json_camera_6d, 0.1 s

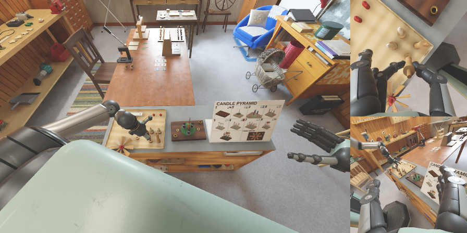R 401 78 417, -77 -33 55, 63 -55 55, 126, tips 0 -75 145, 23 74 147, 0 74 147, -23 74 147. L -171 109 786, 24 41 88, 55 69 -47, 11, tips 0 16 144, 23 -82 144, 0 -13 146, -23 -78 145. Base. Head 22 56. Camera 835, 0 -56 -83
{"right": {"position": [0.401, 0.078, 0.417], "rotation": [-0.125, -0.764, -0.632, 0.628, -0.554, 0.546], "gripper": 0.126, "thumb": [0.000, -0.075, 0.145], "index": [0.023, 0.074, 0.147], "middle": [0.000, 0.074, 0.147], "ring": [-0.023, 0.074, 0.147]}, "left": {"position": [-0.171, 0.109, 0.786], "rotation": [0.804, -0.592, 0.058, 0.545, 0.694, -0.470], "gripper": 0.011, "thumb": [0.000, 0.016, 0.144], "index": [0.023, -0.082, 0.144], "middle": [0.000, -0.013, 0.146], "ring": [-0.023, -0.078, 0.145]}, "base": [0.000, 0.000, 0.000], "head": [0.384, 0.975]}

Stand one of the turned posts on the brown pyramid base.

{"right": {"position": [0.401, 0.078, 0.417], "rotation": [-0.126, -0.764, -0.633, 0.628, -0.555, 0.545], "gripper": 0.126, "thumb": [0.000, -0.075, 0.145], "index": [0.023, 0.074, 0.147], "middle": [0.000, 0.074, 0.147], "ring": [-0.023, 0.074, 0.147]}, "left": {"position": [-0.169, 0.084, 0.755], "rotation": [0.807, -0.588, 0.056, 0.541, 0.696, -0.472], "gripper": 0.000, "thumb": [0.000, 0.000, 0.138], "index": [0.023, -0.082, 0.144], "middle": [0.000, 0.011, 0.135], "ring": [-0.023, -0.077, 0.145]}, "base": [0.000, 0.000, 0.000], "head": [0.383, 0.972]}
